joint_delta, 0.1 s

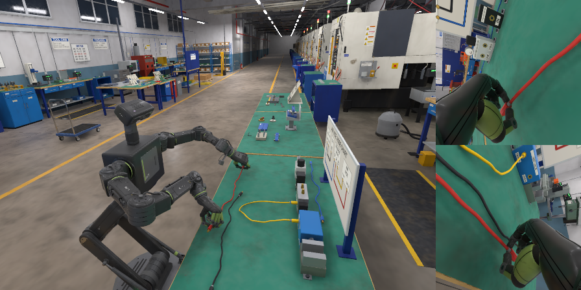R joints 91 41 -97 118 45 -103 68, 477 -221 33, -3 -50 -86, 100 -6 0, 2, tips 18 34 106, 19 58 108, 6 44 66, -10 40 59, -21 41 54. L joints 79 63 -81 112 40 -81 36, 524 359 34, 5 50 -87, -99 11 0, 2, tips 18 -34 106, 18 -59 108, 7 -43 66, -10 -40 59, -21 -40 53. Torso joints 340. Base. Camera 749 -1038 743, -25 90 -36, 97 25 -5

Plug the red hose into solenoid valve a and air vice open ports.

R550524516493537524432498t500504498i501495497m500500497r500501498l500501498 L572480486500549467478498t500496498i501507497m500499498r500499498l500499498 B500500500
